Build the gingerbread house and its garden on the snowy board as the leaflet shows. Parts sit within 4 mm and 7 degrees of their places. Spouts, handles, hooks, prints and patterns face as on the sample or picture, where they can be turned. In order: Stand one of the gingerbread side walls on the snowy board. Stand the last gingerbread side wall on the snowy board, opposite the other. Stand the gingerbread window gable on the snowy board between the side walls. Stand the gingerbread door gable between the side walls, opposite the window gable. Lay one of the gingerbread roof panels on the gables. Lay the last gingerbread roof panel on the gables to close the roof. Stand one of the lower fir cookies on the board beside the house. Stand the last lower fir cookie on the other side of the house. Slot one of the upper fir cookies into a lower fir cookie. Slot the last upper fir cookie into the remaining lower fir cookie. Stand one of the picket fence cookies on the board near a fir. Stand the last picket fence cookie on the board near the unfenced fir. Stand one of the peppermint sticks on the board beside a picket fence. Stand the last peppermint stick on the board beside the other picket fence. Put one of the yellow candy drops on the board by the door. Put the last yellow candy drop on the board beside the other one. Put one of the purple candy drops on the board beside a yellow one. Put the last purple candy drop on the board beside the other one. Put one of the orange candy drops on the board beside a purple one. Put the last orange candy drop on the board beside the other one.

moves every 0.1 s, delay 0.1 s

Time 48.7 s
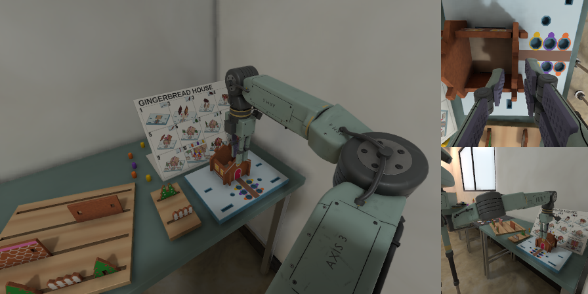C535 R515599385501600500559499419025e556549305

R458483484499473500500
R450492482499467500500
R450498481500465500500
R452501481500464501500
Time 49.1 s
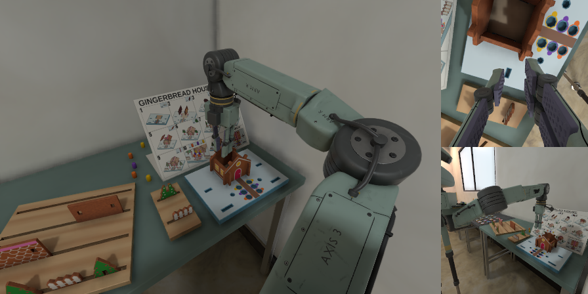C535 R499590379501600500584499446025e551545308

R454501482499464501500
R456502484499464500500
R457502484500464500500
R458502484500464501500
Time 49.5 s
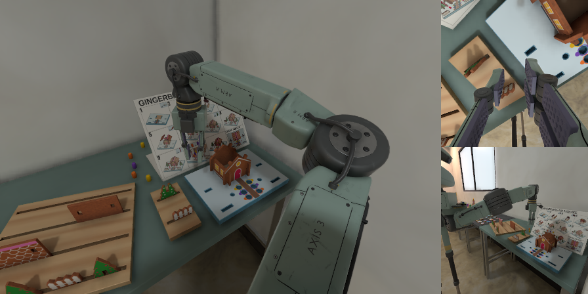C535 R479591372501600500600499498025e545546313

R458501484500464501500
R458502484500464501500
R458502484500464500500e476510517
R459502484500464500500
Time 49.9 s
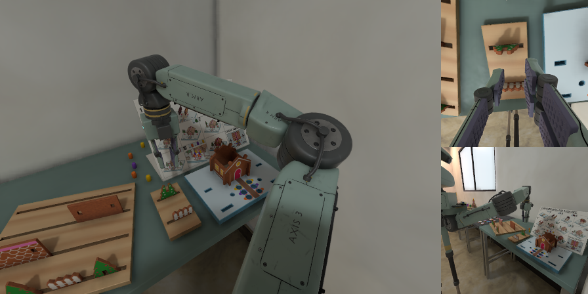C535 R460591365500600501586499550025e537549320

R458502484500464500500
R456502483500464500500
R455502483500464501500
R452503482500463501500
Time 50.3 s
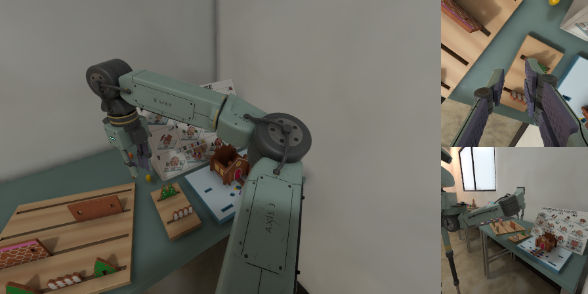C535 R442592358501600501548499588025e524552327

R451505481500465500500
R450508480500466500500
R456514483500470500500
R466520488500477501500
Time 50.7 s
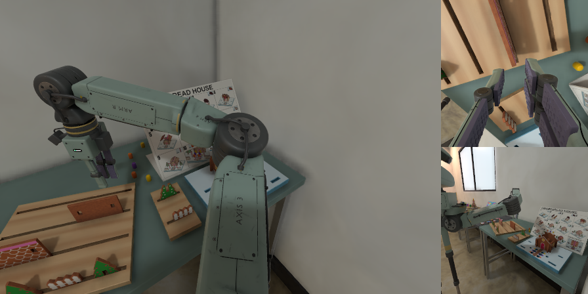C535 R421594350500600501497499600025e507555332

R480521492500485501500
R492517497500492501500
R498510499
R500504500
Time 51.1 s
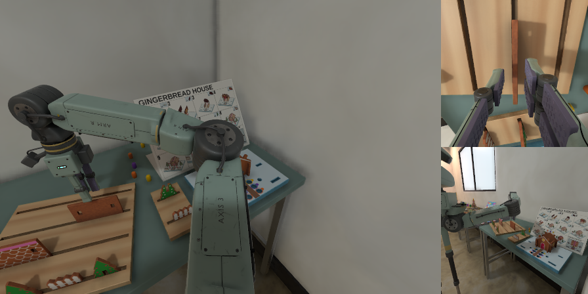C535 R411603346500600500471500596025e499559334

R501501500500500500500
hold
hold
R500505501
R500511502
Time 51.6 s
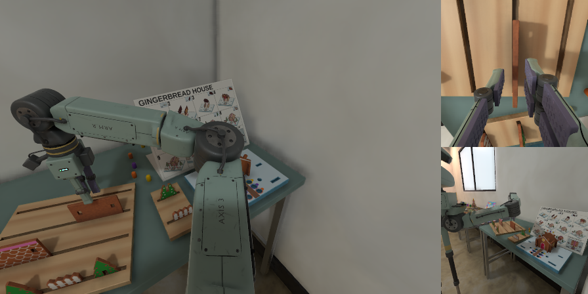C535 R411604346500600500471500596025e499560334

R500516501
R500517500
R500513500
R500508500
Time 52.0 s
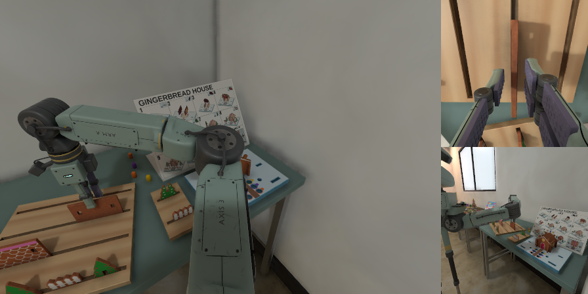C535 R411610346500600500471500596025e499563334

R500504500
hold
hold
R500500500500500500475
hold
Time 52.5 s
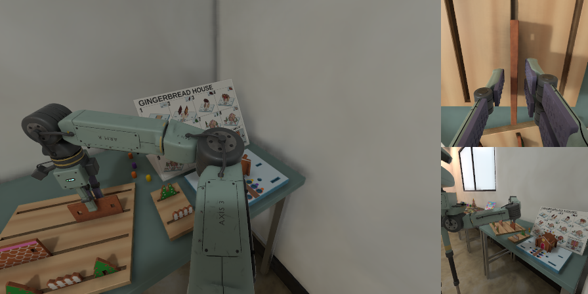C535 R411612346500600500471500596025e500564335

hold
hold
hold
hold
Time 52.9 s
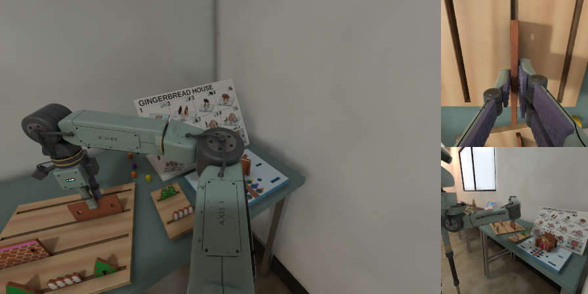C535 R411612346500600500471500596008e500564335

hold
hold
R500498500
R500492500
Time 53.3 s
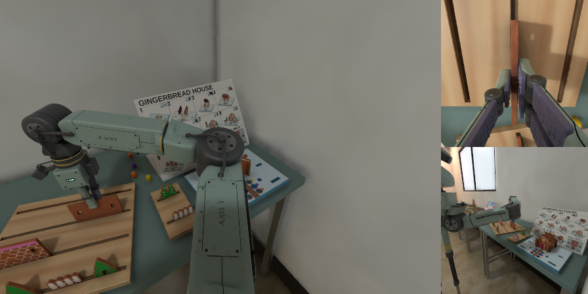C535 R411612346500600500471500596007e500564335

R502483501
R509473505501503498500
R519467510503507496500
R532471517505510494500
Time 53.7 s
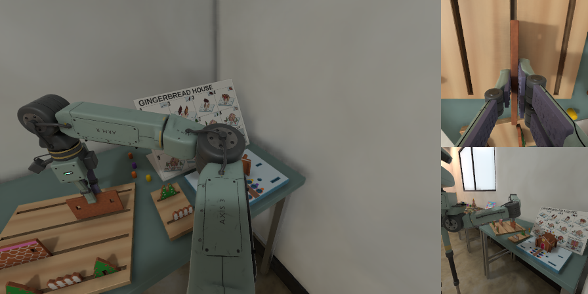C535 R412605347501600501473499596007e500560334

R543478523506513492500
R549485526508515491500
R550489526509515491500e525487492
R551491526510516491500
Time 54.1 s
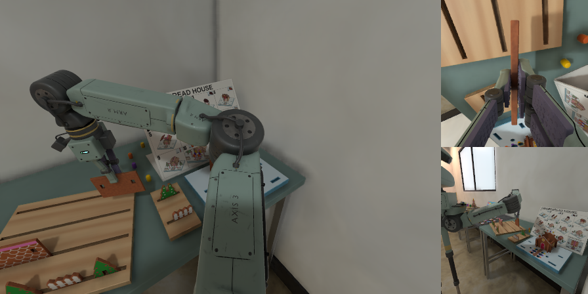C535 R429595356512599509490492599007e508551330

R552491527511517491500
R551491526513518491500
R550491525514518492500
R550491525515517492500
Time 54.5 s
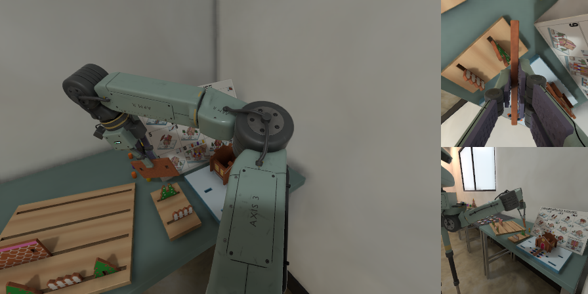C535 R452591367528594520513476596007e519546326

R550491525515517493500
R550490525516516493500
R550490525516515494500
R551490525517515495500
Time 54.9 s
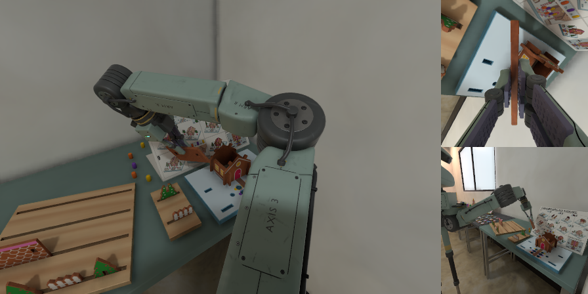C535 R474587378544584531533453582007e528540320

R551491525517514495500e519497489
R550493525517513495500
R550497525517512496500
R547506524516510497500
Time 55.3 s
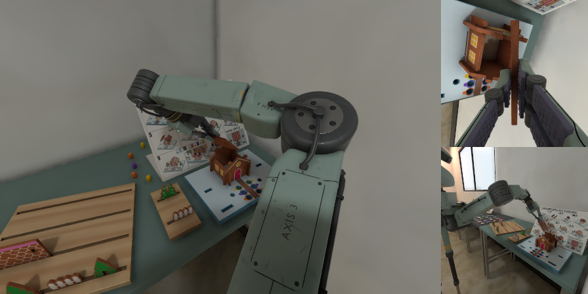C535 R496584389557572539544432559007e536538315

R543517521515508497500
R527528513512506498500
R512533506509504499500
R500526501505502499500
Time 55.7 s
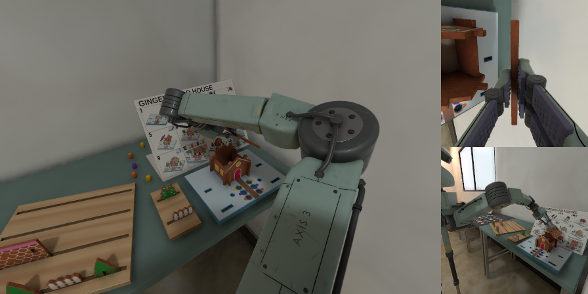C535 R514590397566560545547420537007e542542312

R496516498
R497507498
hold
hold
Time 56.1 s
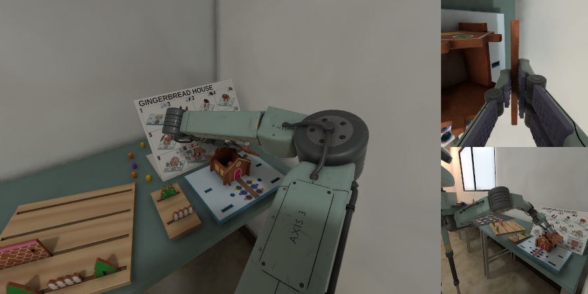C535 R514598397567557547547418532007e543545314

hold
R498503499
R496505498
R496505497
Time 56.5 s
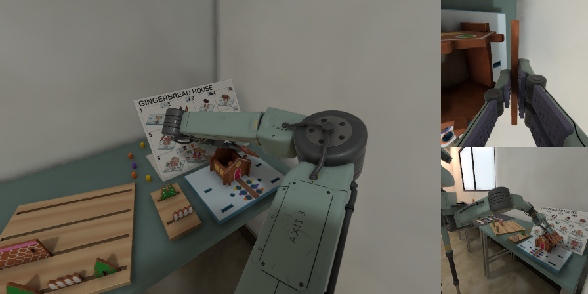C535 R513599397567558547547418533007e542545315

R497504498500501500500
R497505498
R496506498
R496505498
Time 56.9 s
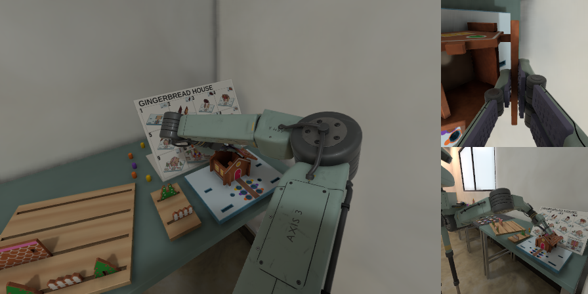C535 R512601396568558546548418532007e542546316

R497505498
R498505498
R498504499
hold
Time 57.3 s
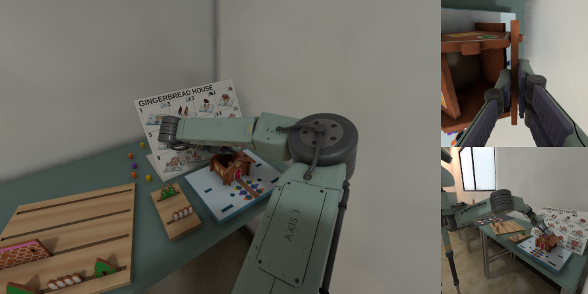C535 R510603395568557546548418532007e541547316

R499501499
hold
hold
R499501500500500500518
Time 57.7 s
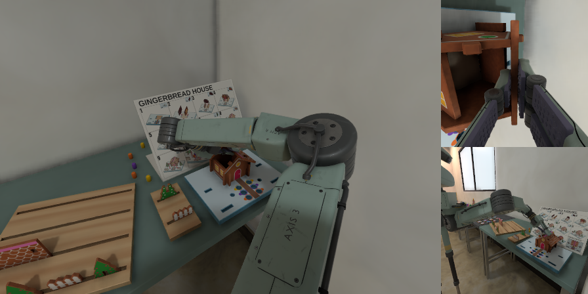C535 R510603395568557546547418532007e541548317

hold
hold
hold
hold
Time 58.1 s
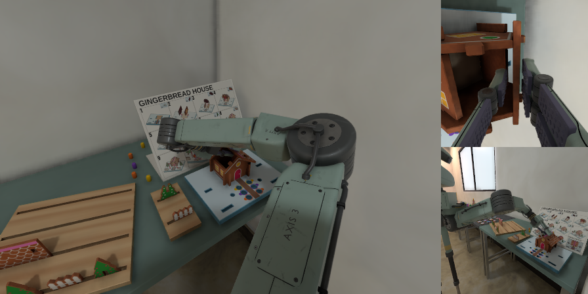C535 R510604395568557546547418532022e541548317

hold
R500499500
R495495496
R489490492500500501500
R481483487501501505500
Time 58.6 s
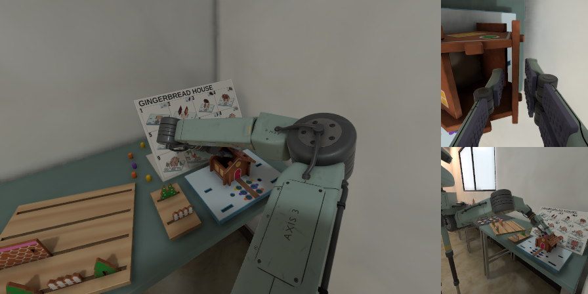C535 R509603394568557546547418532025e541547317

R474479482502504510500
R465481476503507516500
R457487472504509522500e497506504
R454494470503512525500e497512507
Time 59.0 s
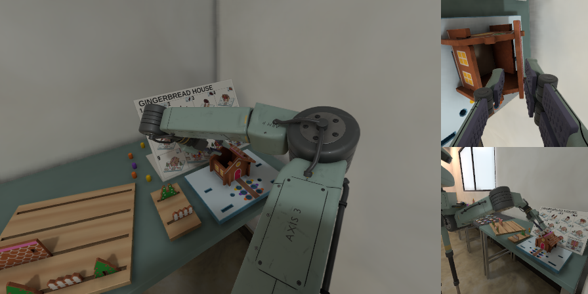C535 R498595387561565545561425527025e539544316

R453498469502514527500e495511508
R452499469501516528500e494501504
R452500469500518529500e495500503
R452500468498520530500e496509506
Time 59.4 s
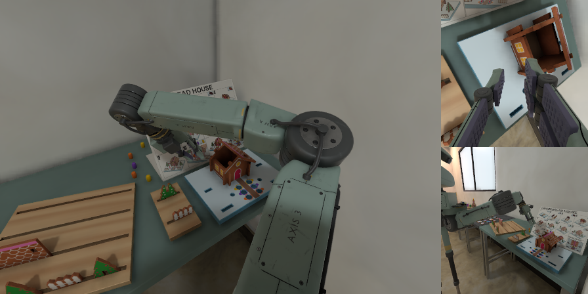C535 R477593373540583538588454508025e538547318

R451501468495521531500
R452501469493522529500
R452500469491523528500
R453500469489523528500
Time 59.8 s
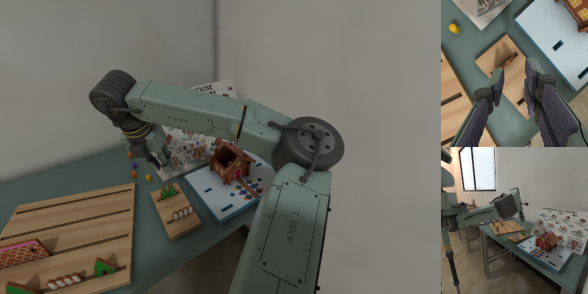C535 R457592360510596526598495480025e536552321

R453500469487523527500
R453500469484523525500
R452500469482522524500e494527510
R452500469480522523500e492529510
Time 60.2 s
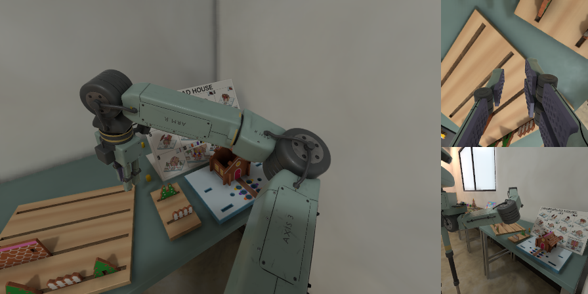C535 R436592347479597510581524447025e534560325

R450500467479521522500e491528509
R451499468478519519500
R451500468478517517500
R451504468478515516500
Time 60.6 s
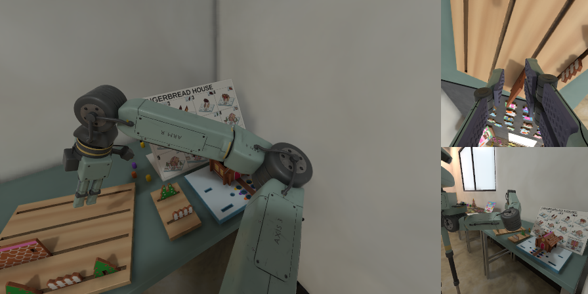C535 R416592333451587494552524418025e530570329

R453508468479513514500
R463515475482510511500
R474520483487507508500e490530503
R486519491491504505500e496525500
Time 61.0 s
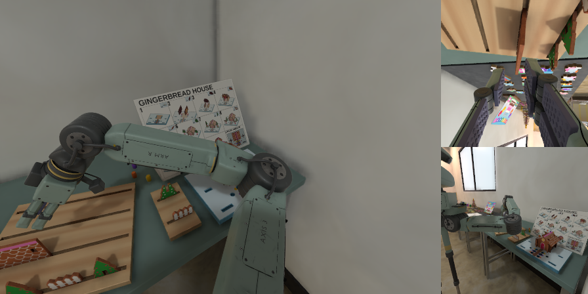C535 R397595321433572482532506406025e524580332

R495514497e500514499
R499507499499501501500
hold
R500500501
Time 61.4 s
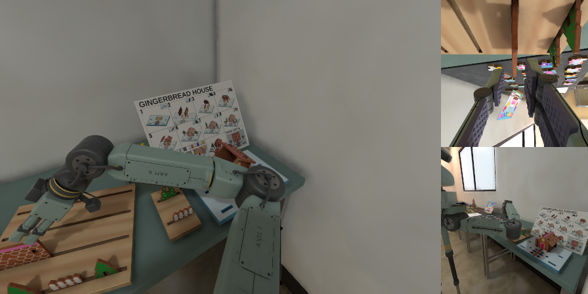C535 R393602318429567479528500404025e523588332

hold
R500501500
R501506501
R502511501
R502516500
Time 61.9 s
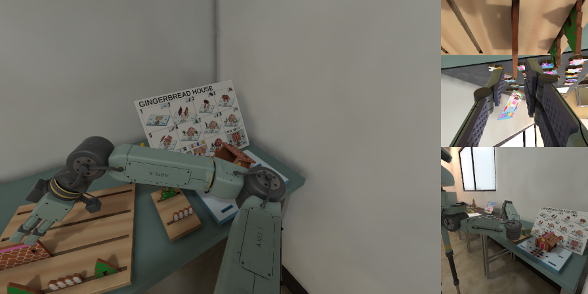C535 R393603318429567479528500404025e523589332

R501520499
R500521500
R500521500
R500515500
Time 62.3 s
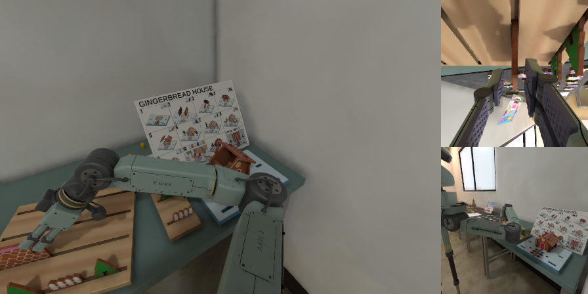C535 R394611318429567479528500404025e525593331

R500508500
R500503500
hold
hold
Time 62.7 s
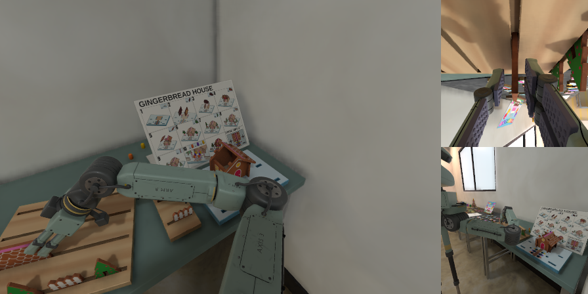C535 R394616318429567479528500404025e525595330

R500500500500499500475
hold
R500500500500500500500
hold
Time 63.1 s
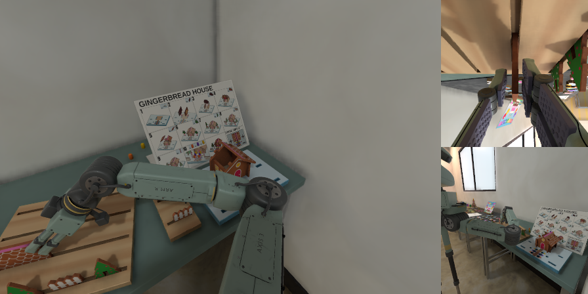C535 R394616318429567479529500404015e525595330

hold
hold
hold
hold
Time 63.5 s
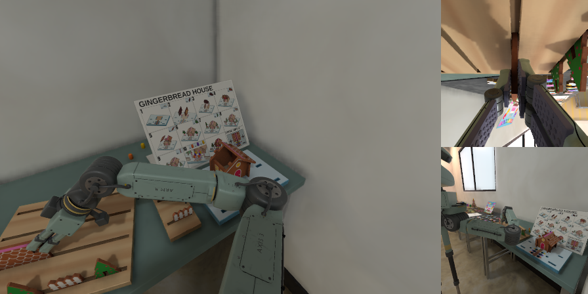C535 R394616318429567479529500404007e525595330

R500496500
R500489500
R504479502499502500500
R512471506498504500500
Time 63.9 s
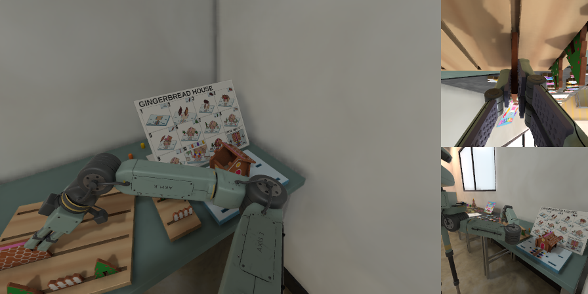C535 R394612318429567479528500404007e525594331

R524470512496507501500e521493493
R537477518494510501500e534501486
R545485522492513501500e547498478
R548489524492514502500e553486471
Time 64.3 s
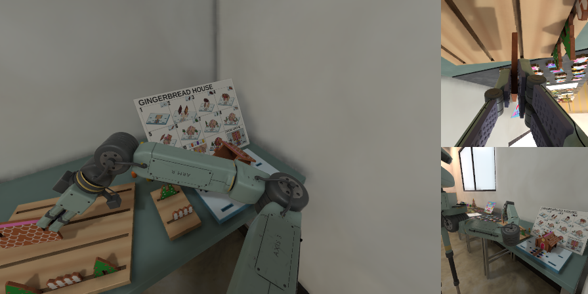C535 R406600324426565484516493401007e534589327

R547493523492514502500e551479467
R548496523491515502500
R546496523490515502500e541487464
R544496523490515502500e537485464
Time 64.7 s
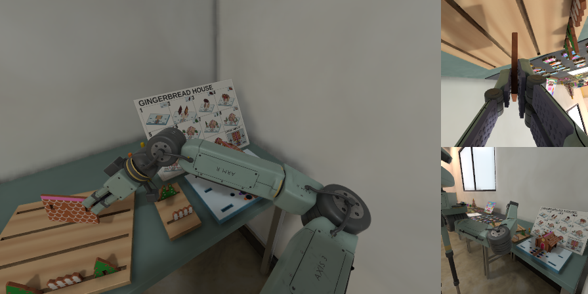C535 R427597334421561493494481402007e556584313

R544496522490515503500
R544496522490515504500
R543497522490514504500
R542496521489514504500
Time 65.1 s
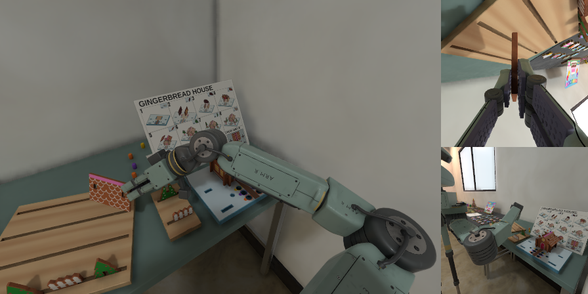C535 R446596344418556502474465410007e570583297

R541497520489514504500e518477466
R542496521490514505500e515469466
R544496522490514505500e513471466
R544496522489514506500e508473472
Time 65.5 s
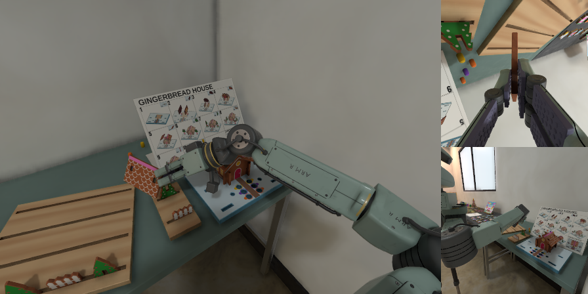C535 R465594353415551511459449424007e578574282

R545497522489513506500e505474475
R546496523489513507500e502474479
R548496524489513507500e500475483
R547497523490512507500e500484487
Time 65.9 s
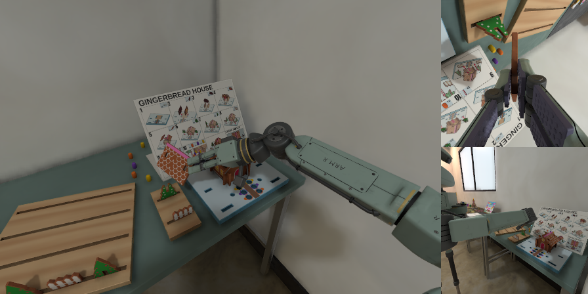C535 R485593362413545520452433443007e581563271

R547500523491511506500
R549503525491510506500
R541509521492508506500e500502502
R532516517494507505500e500504504
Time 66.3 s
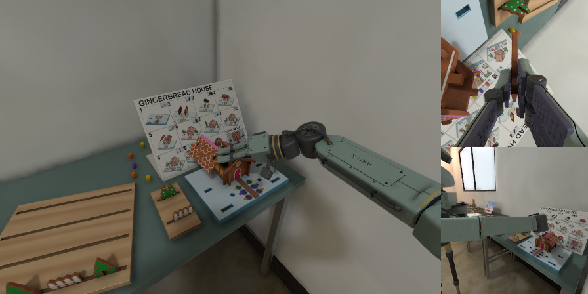C535 R506593373413540528451422461007e581560268

R519517511496505503500e501508504
R510514506e501509504
R504508503e500504503
hold
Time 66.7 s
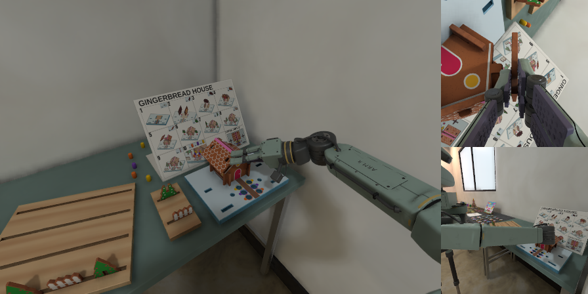C535 R514599377413538531453418468007e581563269

hold
R500500500
hold
R501501500
R502502500
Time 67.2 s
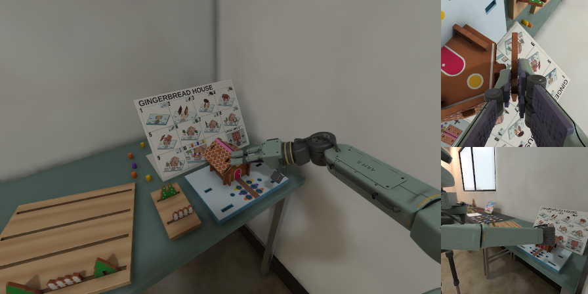C535 R514600377413538531452418468007e581563270

R502504501
R502504501
R502504501
R503505502
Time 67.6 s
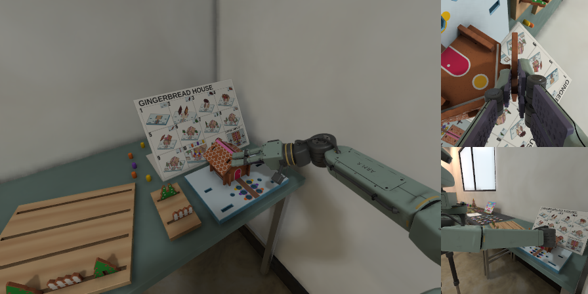C535 R515601377413538531452418468007e581564270

R503505502
R503505502
R503505502
R502504502
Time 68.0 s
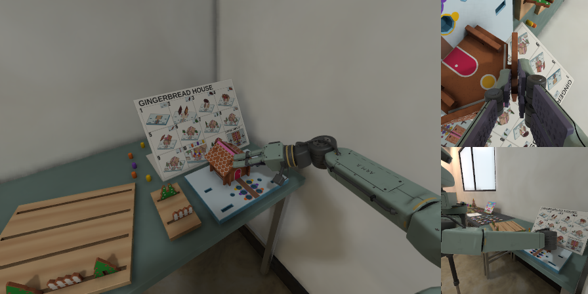C535 R516604378413538531452418468007e581566271

R501503502
hold
hold
R500500500500500500510
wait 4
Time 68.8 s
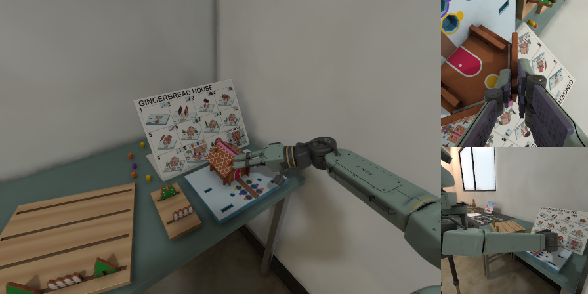C535 R517605379413538531452418467007e581567271

hold
hold
hold
R501500499
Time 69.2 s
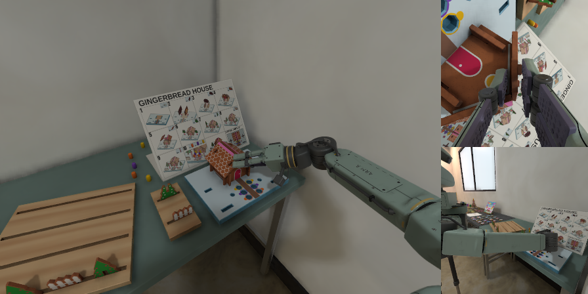C535 R517605379413538531452418467017e581567271

R507498496
R512495492
R511489489
R504483488502499499500
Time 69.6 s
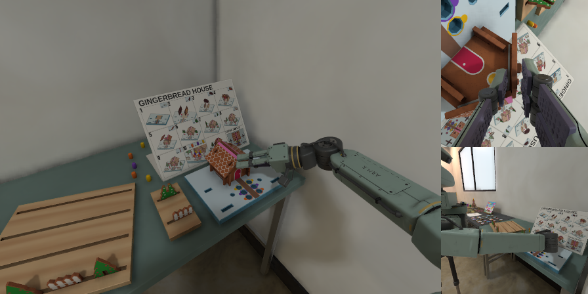C535 R520603376413538531452418467017e582566269

R484479488509495494500
R464480489516491489500
R451484489521488486500
R447489489523486484500
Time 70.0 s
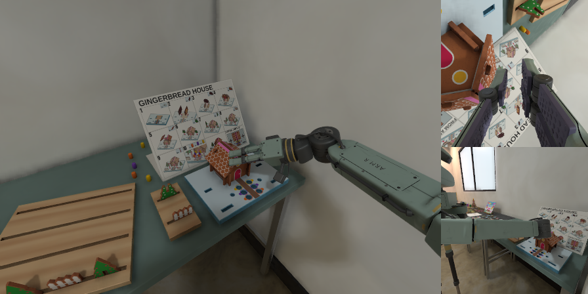C535 R511595371415543530448431450017e582560265

R445492488525484483500
R446493488526483483500
R448493488526482483500e490484515
R450494488525480483500
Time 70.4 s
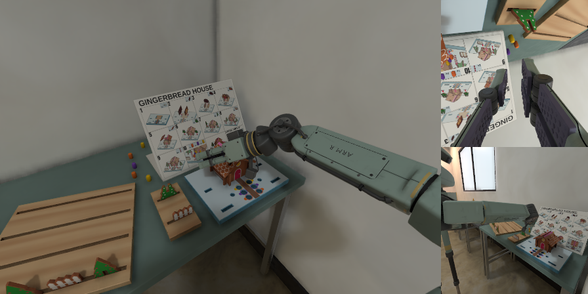C535 R487591366421554528451470418017e578552269

R452494487524479483500e487486521
R455494486524479483500e489496523
R455493484524477483500e488501527
R457492484523476484500e487505531
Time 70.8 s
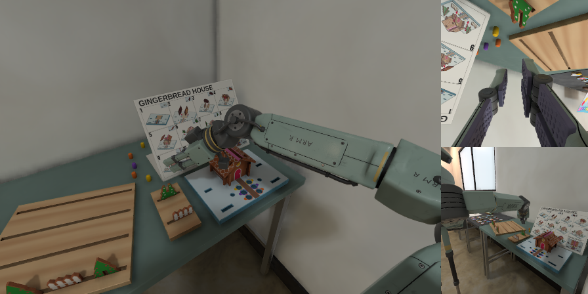C535 R466589361428564525478513403017e573547278

R459491484522476484500e485507534
R460491482521475484500e481506536
R461490481520474484500e477501535
R462490479520473484500e473500535
